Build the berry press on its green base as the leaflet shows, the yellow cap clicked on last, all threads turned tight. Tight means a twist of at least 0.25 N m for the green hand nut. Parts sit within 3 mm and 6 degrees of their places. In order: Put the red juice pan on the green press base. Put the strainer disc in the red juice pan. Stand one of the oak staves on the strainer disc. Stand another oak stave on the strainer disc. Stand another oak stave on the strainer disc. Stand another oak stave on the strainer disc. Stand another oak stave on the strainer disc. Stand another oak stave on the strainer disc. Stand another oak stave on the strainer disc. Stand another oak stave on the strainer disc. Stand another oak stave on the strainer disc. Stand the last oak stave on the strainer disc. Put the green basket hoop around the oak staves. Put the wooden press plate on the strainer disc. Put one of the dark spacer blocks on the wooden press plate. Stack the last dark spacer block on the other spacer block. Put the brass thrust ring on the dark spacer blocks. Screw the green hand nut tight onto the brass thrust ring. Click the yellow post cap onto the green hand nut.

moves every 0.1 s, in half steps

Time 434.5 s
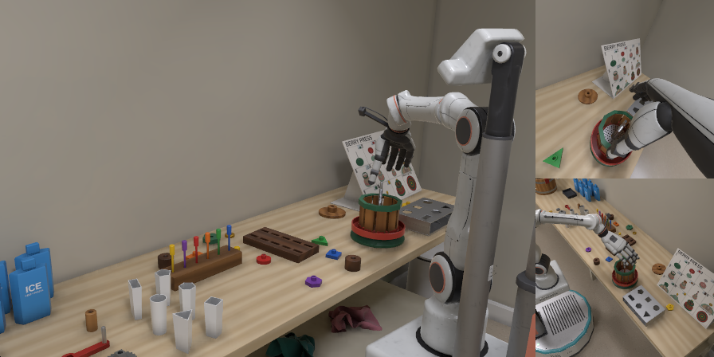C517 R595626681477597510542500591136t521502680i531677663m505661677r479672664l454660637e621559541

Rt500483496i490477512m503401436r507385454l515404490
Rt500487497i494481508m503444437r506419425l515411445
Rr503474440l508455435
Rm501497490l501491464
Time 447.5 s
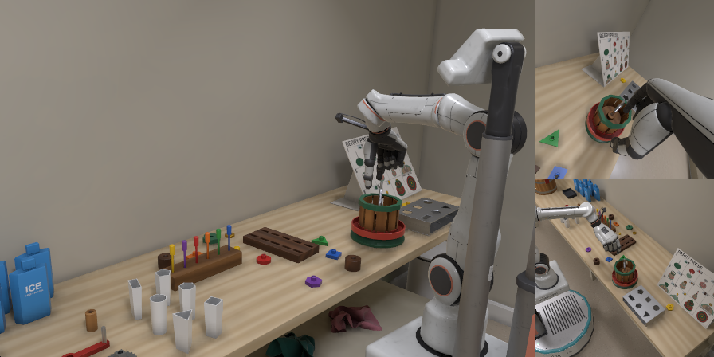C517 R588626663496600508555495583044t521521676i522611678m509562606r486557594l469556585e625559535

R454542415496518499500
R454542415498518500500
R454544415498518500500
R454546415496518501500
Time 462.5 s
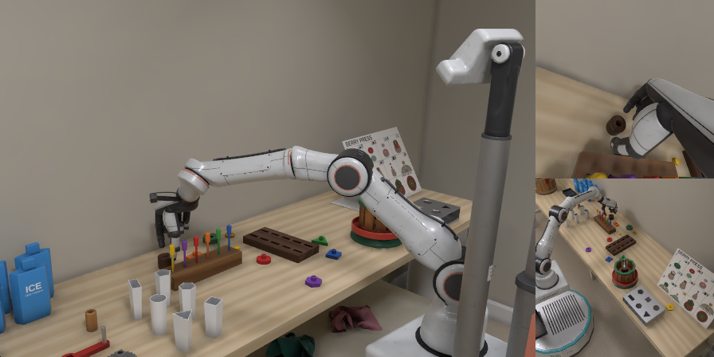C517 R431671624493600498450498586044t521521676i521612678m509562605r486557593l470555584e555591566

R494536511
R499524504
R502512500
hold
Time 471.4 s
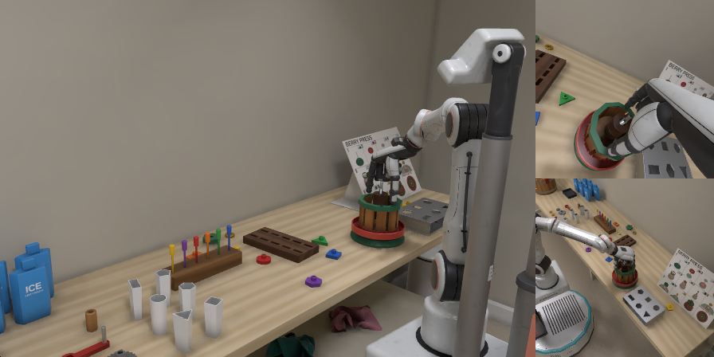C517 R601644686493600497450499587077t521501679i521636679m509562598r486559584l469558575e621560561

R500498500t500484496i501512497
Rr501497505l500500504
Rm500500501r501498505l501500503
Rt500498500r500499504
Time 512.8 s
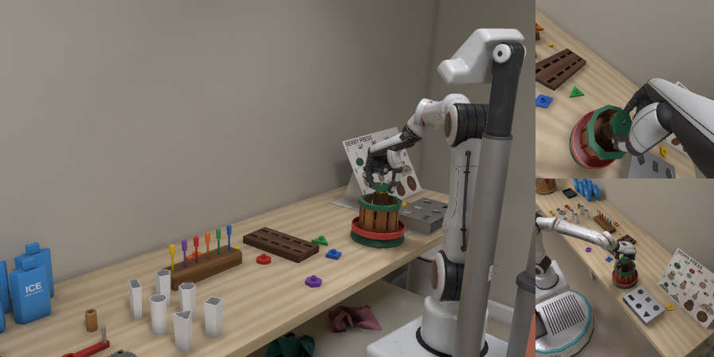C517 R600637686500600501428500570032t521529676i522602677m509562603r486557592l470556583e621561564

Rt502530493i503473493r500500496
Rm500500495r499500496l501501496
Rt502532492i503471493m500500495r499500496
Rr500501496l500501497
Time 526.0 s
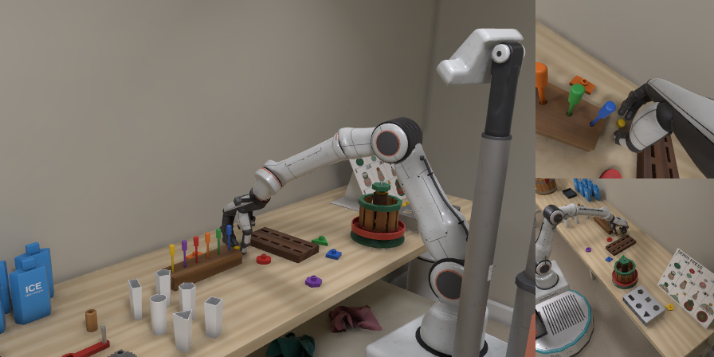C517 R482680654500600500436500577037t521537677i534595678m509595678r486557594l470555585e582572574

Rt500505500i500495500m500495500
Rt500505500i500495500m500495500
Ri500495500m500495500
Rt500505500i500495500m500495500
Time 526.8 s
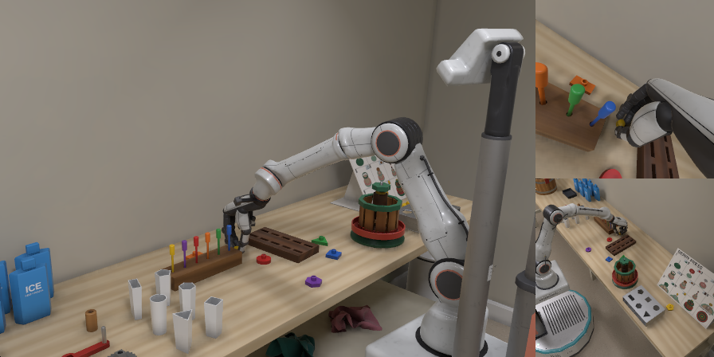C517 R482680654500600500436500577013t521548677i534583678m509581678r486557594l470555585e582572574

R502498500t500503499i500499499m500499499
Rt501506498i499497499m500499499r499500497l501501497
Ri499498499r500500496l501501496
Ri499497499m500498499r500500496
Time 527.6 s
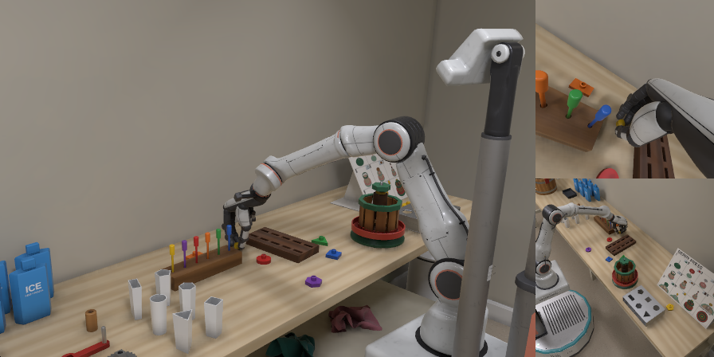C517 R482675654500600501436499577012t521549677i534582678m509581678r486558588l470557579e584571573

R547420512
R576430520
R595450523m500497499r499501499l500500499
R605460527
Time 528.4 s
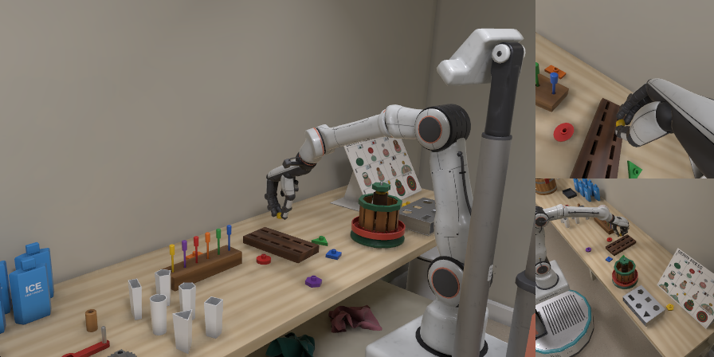C517 R519653663499600501436499577012t521549677i534582678m509581678r486559585l470557577e606561562

R605462527
R607462527
R607462527
R607462527
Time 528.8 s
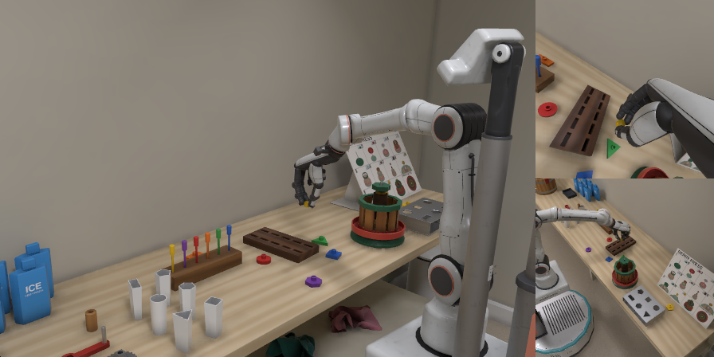C517 R541645669499600500436499577012t521549677i534582678m509581678r486559585l470557577e614560557

R607462527
R603462527
R605462527
R605462529500500498500
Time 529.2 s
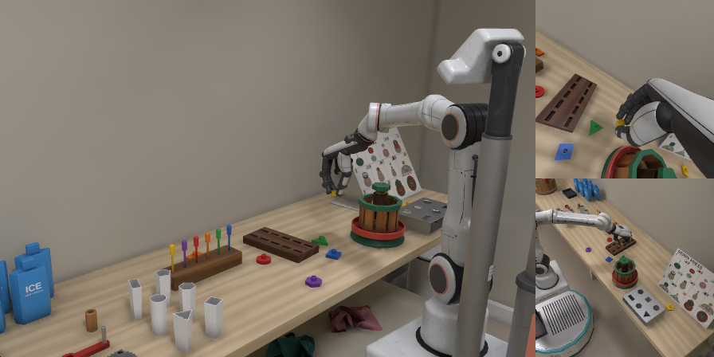C517 R560638674499600500436499577012t521549677i534582678m509581678r486559585l470557577e617559554

R605462529
R605464527
R603464527
R601464526
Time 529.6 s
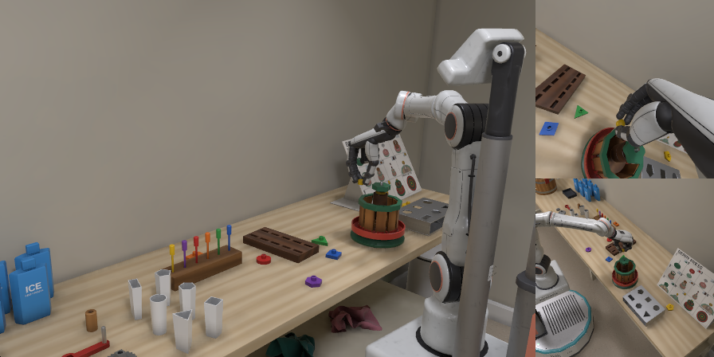C517 R585629681499600501436499577012t521549677i534582678m509581678r486559585l470557577e619559555

R593468525
R568488518
R543504512
R519508506
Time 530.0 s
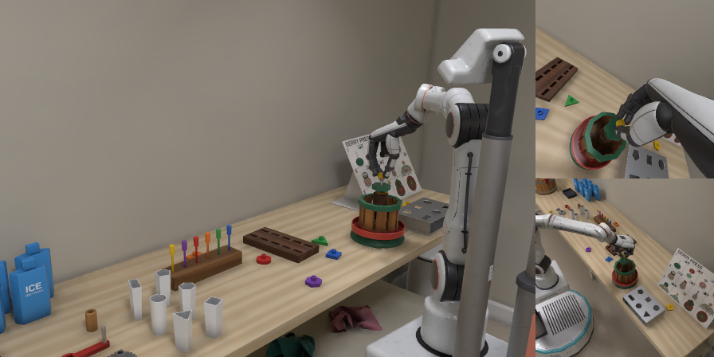C517 R600625685499600500436499577012t521549677i534582678m509581678r486559585l470557577e621560559

hold
R500500498500500498500
hold
R498498498500500498500
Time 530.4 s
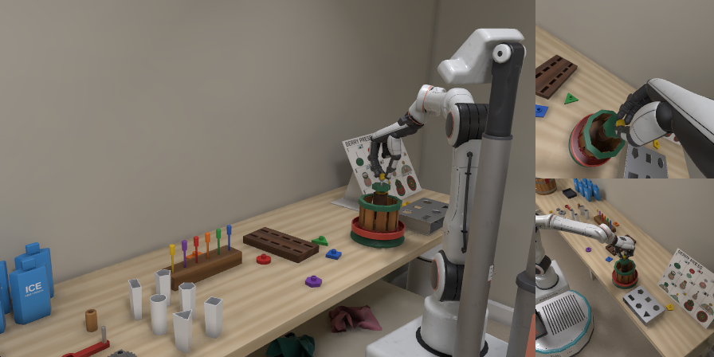C517 R601626686500600500436499577012t521549677i534582678m509581678r486559585l470557577e621560560

hold
hold
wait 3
R498500498
hold
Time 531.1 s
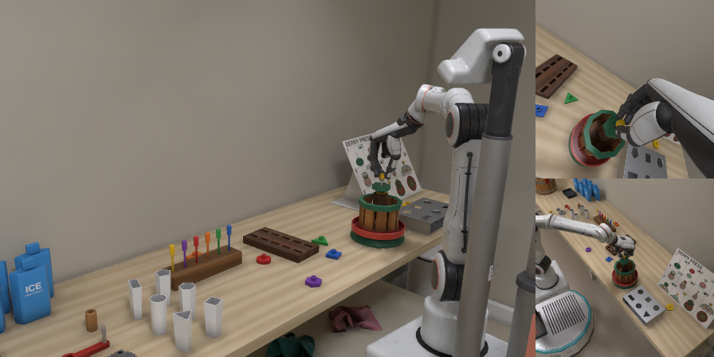C517 R601626686500600500436500577012t521549677i534582678m509581678r486559585l470557577e621560560

hold
hold
R500502498
R500506500
R500508502500500498500
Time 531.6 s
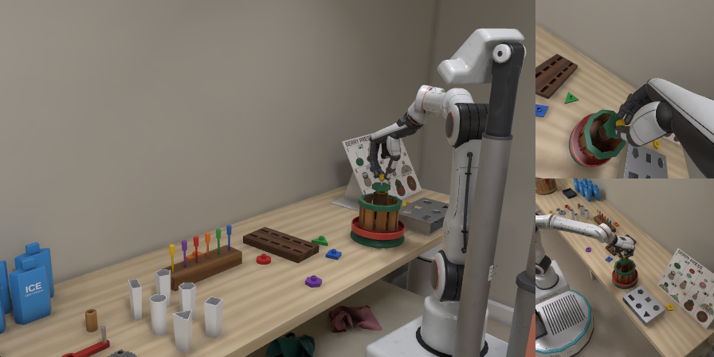C517 R601627685500600500436500577012t521549677i534582678m509581678r486559585l470557577e621560560

R498510502498498498500
R498510500
R500510500
R500510498
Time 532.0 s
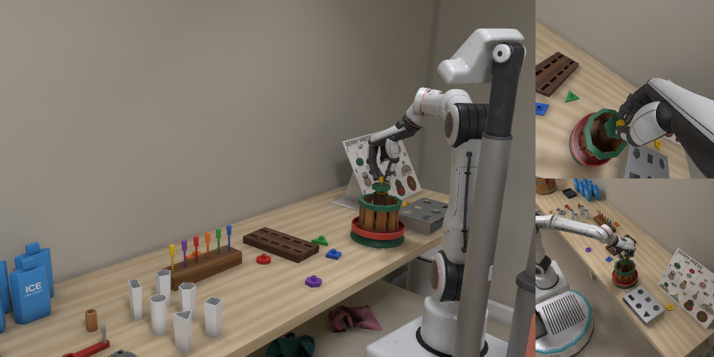C517 R600629686501600499435501576012t521549677i534582678m509581678r486559585l470557577e620560561

R500510498
R500510498
R500510498
R500498498t502506499i500498500r499500499
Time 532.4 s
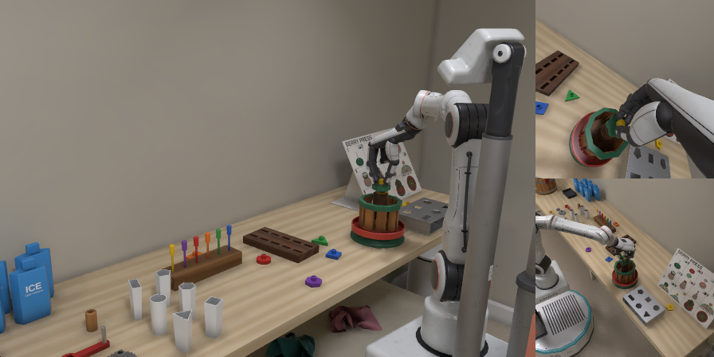C517 R601631686501600500435501576011t521549677i534582678m509580678r486559585l470557577e620560561

hold
hold
hold
hold
hold
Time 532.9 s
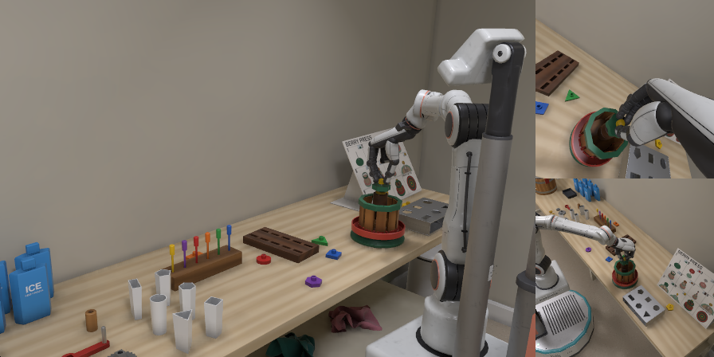C517 R601631686501600500435501576011t522549677i534582678m509581678r486559585l470557577e620560561

R500502500
R500504500t501512496i499494498m499494497r500500501
R500508498t502523492i498489496m499490495r500501500
R498516498t503532488i497485495m499486493r500501498l500501498
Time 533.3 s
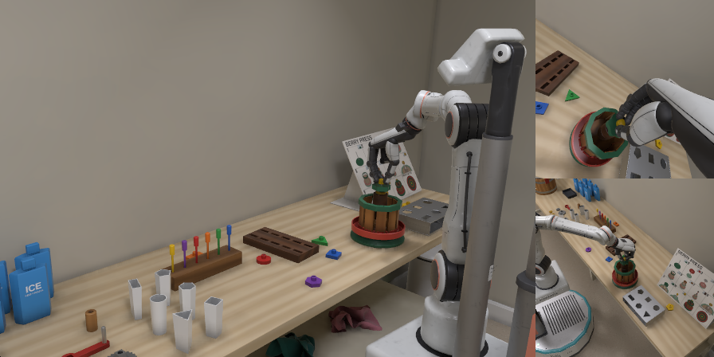C517 R601631686501600500435501576009t521550676i534581678m509579677r486559585l470557577e620560561

R500520500t504531488r500501496l500501497
R500526500i497486495l500501497
R500532500t504530488i497485494r500501497l500501498
R498534500r500502498
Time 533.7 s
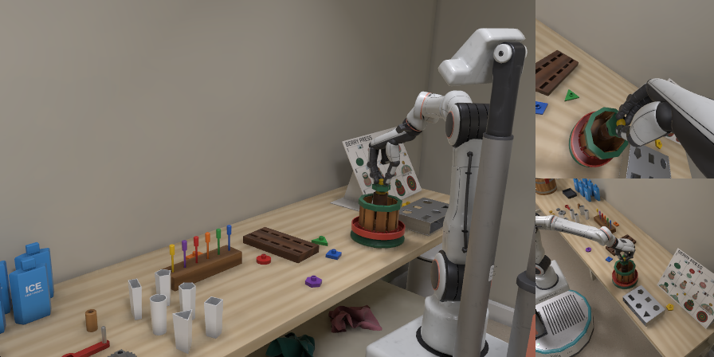C517 R601632686501600501435500576008t521550676i534580678m509579677r486560581l469559573e621560561

R498536500
hold
hold
R498514500t502516495i498493497m499494497
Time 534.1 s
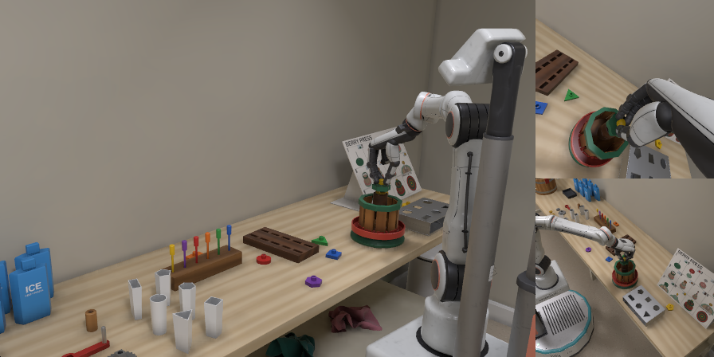C517 R601632686501600501435500576008t520550676i535580678m509579676r486561580l469559573e620560561

R498498500t500500501i500499500m500499500
R498494500t500499500i500501500m500501500
Rt500499500i500502500m500501500
R500494498t500499499i500502500m500502499
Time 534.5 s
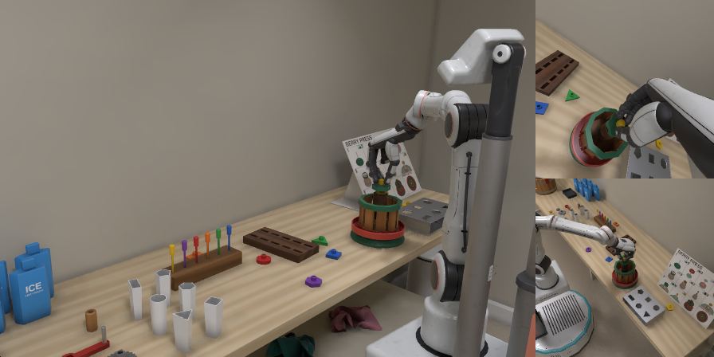C517 R600631686501600499435501576012t520547677i535582678m509580677r486561580l469559573e620560561

Rt500498499i500503500m500502499
R500494498t501492499i500509500m501511500r500497504l501498503
R500496498t501487500i499514500m500517501r500498504l500499505
R500496500t501484501i499518501m500519502r500498509l501498507
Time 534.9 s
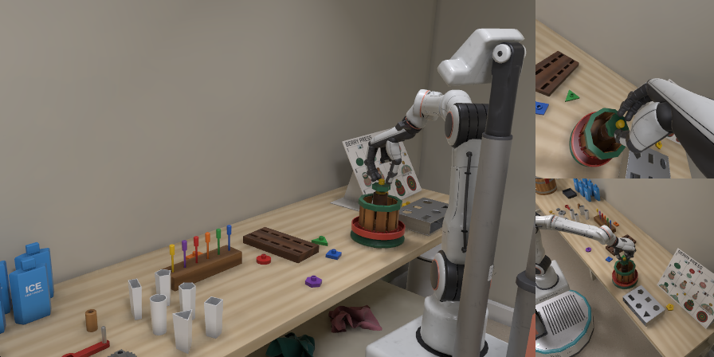C517 R600630686501600500435501576030t521540676i535591678m509591677r486559583l469558576e620560561

R500496500t500483501i499518500m500518501r500499507
Rt500483500i500518500m500517500r500500505l500500504
R500494498t500486500i500514500m500514500r500500503l500500502
R501480496r500500503l500500502
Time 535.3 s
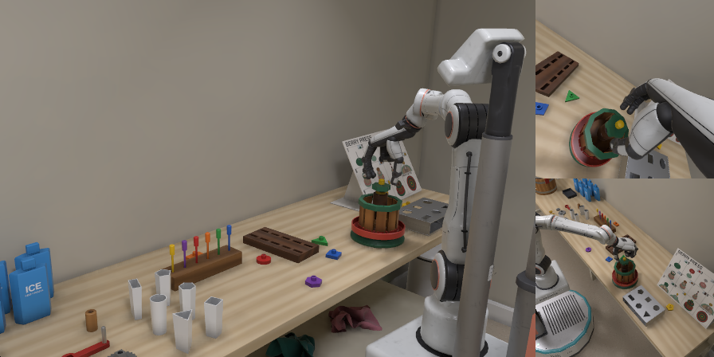C517 R600629686501600499435501576077t521517677i534615678m509616678r486558591l469557582e620560561

R503462494
R513444484r500499502l501499501
R524436470l501499501
R537440454l501499501
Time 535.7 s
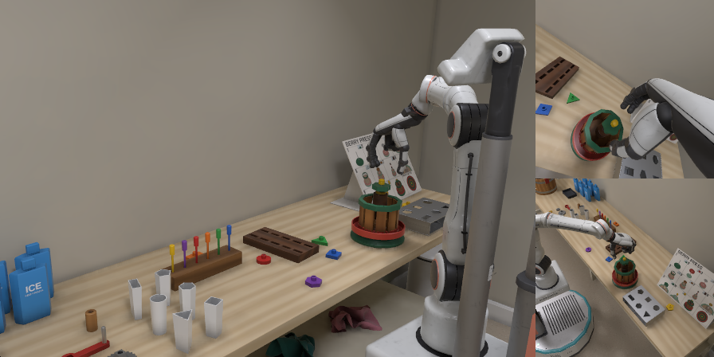C517 R604617682501600500435501576081t521515677i534617678m509617678r486557594l470556584e621560557

R547452441l501499501
R550462438t500501500
R547466443
R536476456
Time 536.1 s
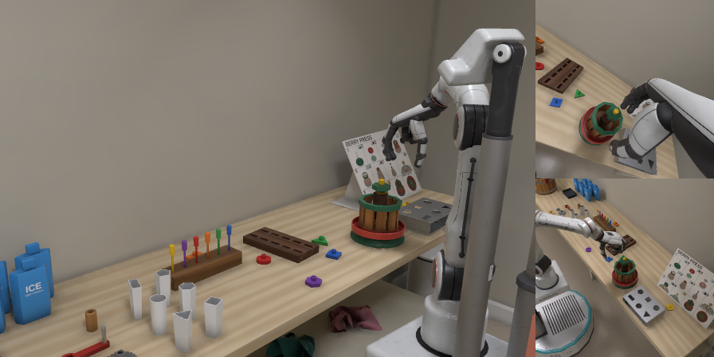C517 R614609670501600501435500576080t521516677i534617678m509617678r486557594l470555584e620559547

R524484470
R511494486
R503498496498500498500
hold
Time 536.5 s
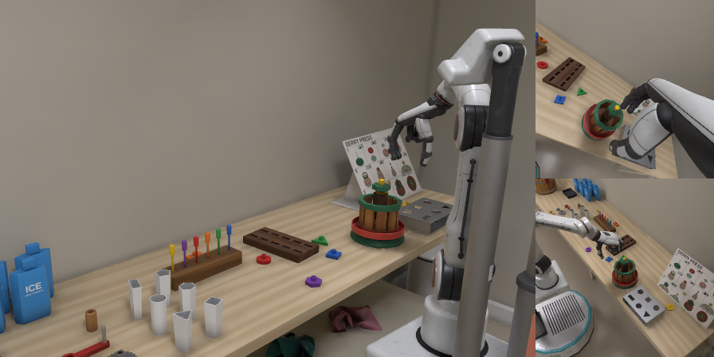C517 R617608667501600500435501576080t521516677i534617678m509617678r486557594l470555584e620559545

hold
hold
hold
hold
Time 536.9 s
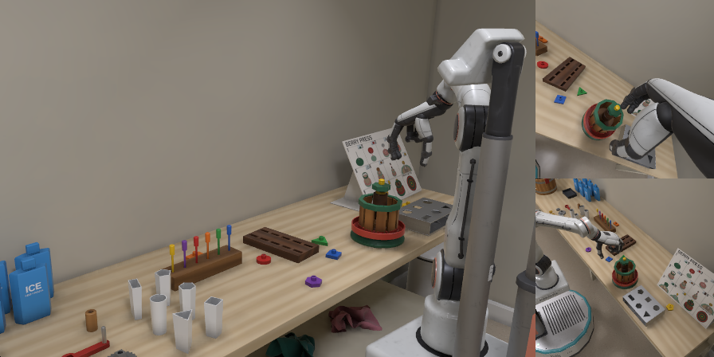C517 R616608667502600500435501576080t521516677i534617678m509617678r486557594l470555584e620559545

hold
hold
hold
hold
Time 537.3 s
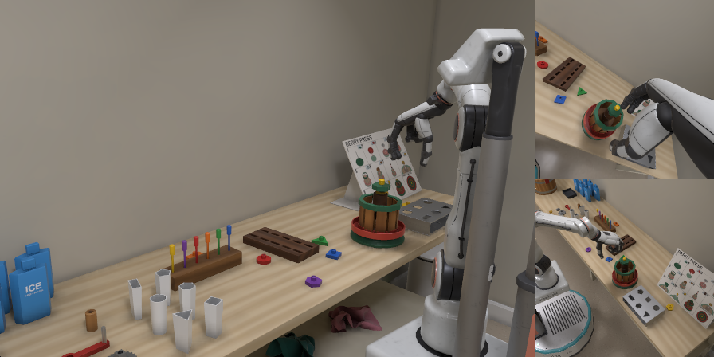C517 R616608667502600500435501576080t521516677i534617678m509617678r486557594l470555584e620559545

hold
hold
hold
R500500498
done
